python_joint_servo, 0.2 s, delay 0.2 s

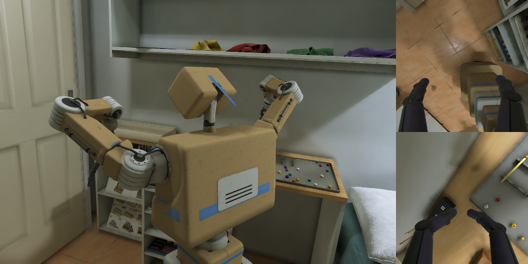R joints 12 132 -14 78 -72 33 -73, 307 -687 158, 24 -22 -95, -88 37 -31, 19, tips 0 -18 146, 0 18 146. L joints 126 27 -104 102 -84 25 -107, 408 216 32, 0 0 -100, 0 -100 0, 126, tips 0 75 146, 0 -74 147. Torso joints 283. Base. Camera -607 621 521, 73 -64 -25, -65 -76 5
right.servo_j([0.209, 2.300, -0.248, 1.363, -1.252, 0.574, -1.279])
right.gripper.move(0.019)
right.move_thumb(0.000, -0.018, 0.146)
right.move_index(0.000, 0.018, 0.146)
left.servo_j([2.202, 0.471, -1.823, 1.783, -1.463, 0.436, -1.863])
left.gripper.move(0.126)
left.move_thumb(0.000, 0.075, 0.146)
left.move_index(0.000, -0.074, 0.147)
torso.move(0.283)
base.move(0.000, 0.000, 0.000)

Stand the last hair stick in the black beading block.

right.servo_j([0.284, 2.236, -0.702, 1.038, -1.192, 1.043, -1.336])
left.servo_j([2.202, 0.471, -1.824, 1.782, -1.463, 0.435, -1.865])
